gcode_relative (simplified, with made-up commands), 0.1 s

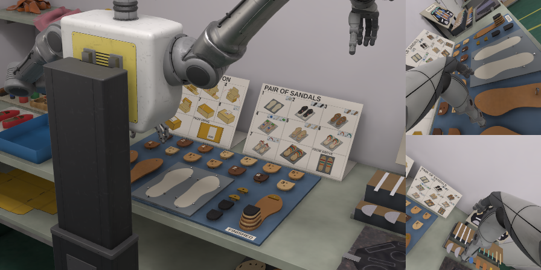R 468 -506 590, 0 1 -100, 100 1 0, 104, tips 9 -10 133, 25 112 135, 7 113 135, -11 113 131. L 401 201 138, 0 0 -100, -35 94 0, 104, tips 9 10 133, 26 -112 135, 6 -113 135, -11 -43 71. Base. Camera -1089 -947 989, 78 48 -41, 53 -85 3

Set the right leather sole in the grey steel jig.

T1 G91 G1 X3.9 Y2.6 Z-3.4 A0.3 B-0.9 C1.9 S103.7
